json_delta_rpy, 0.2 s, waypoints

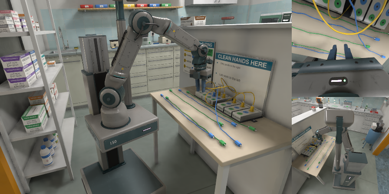R 240 466 841, 6 7 -100, 99 14 7, 24. Base. Camera 884 -295 1193, -79 48 -37, 53 84 -5

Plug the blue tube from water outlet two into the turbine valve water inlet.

{"arm": {"position": {"x": 43.1, "y": -32.7, "z": -4.2}, "rotation": {"roll": -9.8, "pitch": -0.2, "yaw": 10.0}}, "base": {"forward": 0.0, "left": 0.1, "turn_left": 0.0}}
